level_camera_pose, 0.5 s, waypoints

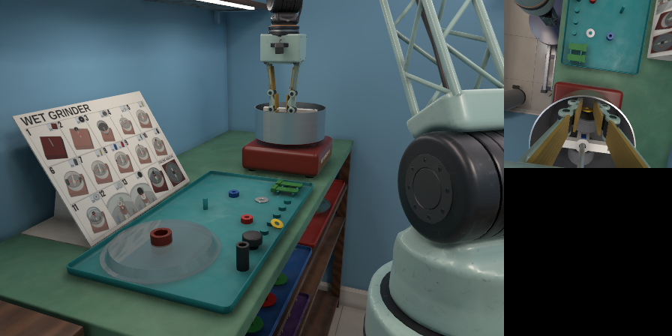R 92 226 1208, 0 100 0, -93 0 36, 29. Base. Camera 408, 0 31 95, 100 0 0
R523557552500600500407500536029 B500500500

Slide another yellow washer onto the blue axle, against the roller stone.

R523560553500600500407500536026
